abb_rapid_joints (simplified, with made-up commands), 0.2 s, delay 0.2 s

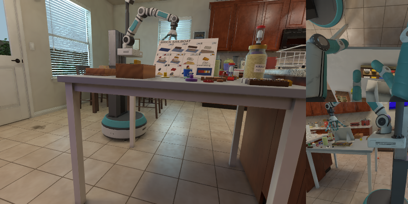R joints 8 28 84 -3 75 49, 611 -86 1154, -13 -4 -99, 56 -83 -4, 60, tips 0 -38 146, 112 -37 130, 22 30 146, -22 30 147, -110 -36 132. Torso joints 759. Base. Camera 1027 -1816 888, -32 93 -21, 94 33 3
MoveAbsJ [7.5,27.9,84.2,-3.4,75.2,49.2], v10, fine, tool0;
g_MoveTo 59.6;
Set_thumb [0.0,-38.4,146.5];
Set_index [112.2,-36.6,129.8];
Set_middle [22.1,30.4,146.4];
Set_ring [-22.0,30.3,146.7];
Set_little [-110.3,-35.7,131.6];
Set_torso [759.3];
Set_base [0.0,0.0,0.0];

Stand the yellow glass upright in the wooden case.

g_MoveTo 59.9;
Set_index [112.8,-36.7,129.1];
Set_middle [22.4,30.3,146.4];
Set_ring [-22.0,30.5,146.8];
Set_little [-114.1,-36.9,127.7];
Set_base [90.1,67.1,-14.9];
